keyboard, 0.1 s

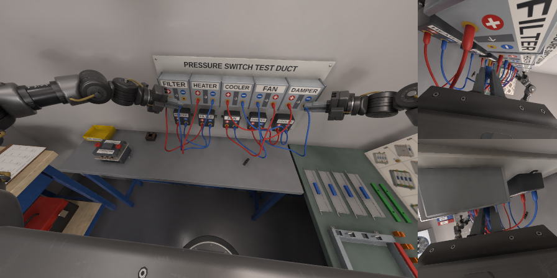R 429 361 504, -78 39 49, 42 90 -5, 12. L -130 358 515, 78 51 37, 57 -82 -6, 12. Base. Head 6 49. Camera 1534, 0 75 66, 100 0 0

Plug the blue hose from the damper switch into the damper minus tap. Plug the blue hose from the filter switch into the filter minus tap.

R> d1 s3 x12 L> d1 w1 x12
